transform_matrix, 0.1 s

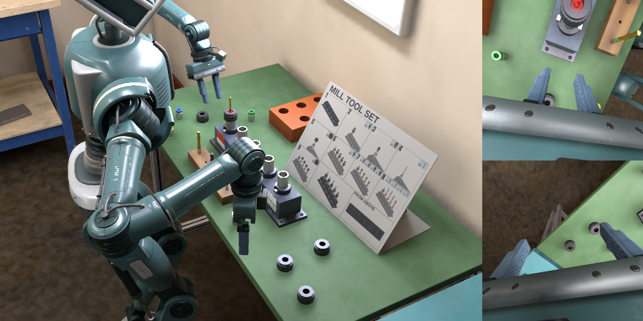R 261 -450 1030, 0 0 -100, 29 96 0, 110. L 305 225 961, 13 -33 -93, -93 -37 0, 38. Base. Camera 35 -1441 2014, 17 77 -61, 98 -21 0
right matrix: -0.957 0.289 -0.004 0.261 0.289 0.957 -0.004 -0.450 0.002 -0.005 -1.000 1.030; gripper: 0.110
left matrix: 0.348 -0.928 0.134 0.305 -0.866 -0.373 -0.333 0.225 0.359 0.000 -0.933 0.961; gripper: 0.038
base: 0.000 0.000 0.000

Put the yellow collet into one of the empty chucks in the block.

right matrix: -0.957 0.289 -0.004 0.261 0.289 0.957 -0.004 -0.450 0.002 -0.005 -1.000 1.029
left matrix: 0.208 -0.975 0.081 0.285 -0.900 -0.223 -0.374 0.226 0.383 0.005 -0.924 0.956
